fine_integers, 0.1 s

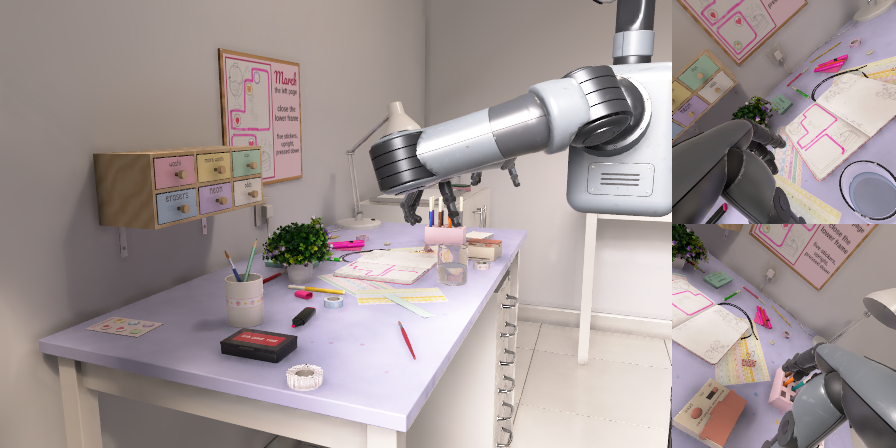R 408 -446 210, 0 0 -100, 100 0 0, 96, tips 17 -13 122, 29 106 124, 6 107 125, -18 107 121. L 437 -26 161, 0 0 -100, -100 0 0, 85, tips 17 13 122, 29 -106 124, 6 -72 116, -15 -76 119. Base. Camera -32 1160 376, 51 -84 -17, -86 -52 -2
40813,-44570,20979,22204,22221,-11,9600,1682,-1267,12194,2905,10594,12350,560,10697,12462,-1797,10676,12109,43692,-2596,16119,22213,-22210,-11,8489,1692,1268,12195,2905,-10591,12351,560,-7152,11629,-1518,-7559,11937,0,0,0

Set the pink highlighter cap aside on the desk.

40815,-44569,20986,22202,22220,-11,9600,1682,-1267,12195,2905,10594,12351,560,10697,12462,-1797,10676,12109,43701,-2595,16125,22213,-22211,-7,7060,1692,1268,12195,2906,-10501,12348,560,-4341,7940,-1318,-4003,6914,0,0,0
